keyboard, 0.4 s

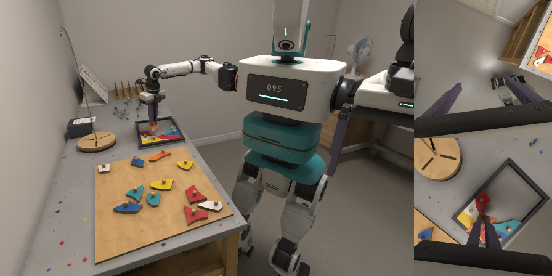R -289 467 1104, -13 99 8, 57 1 82, 12. L 296 263 328, 0 100 0, -78 0 63, 128. Base. Camera 573, -1 46 89, 100 2 0

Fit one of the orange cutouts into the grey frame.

R> d29 f16 w57 e10 x12
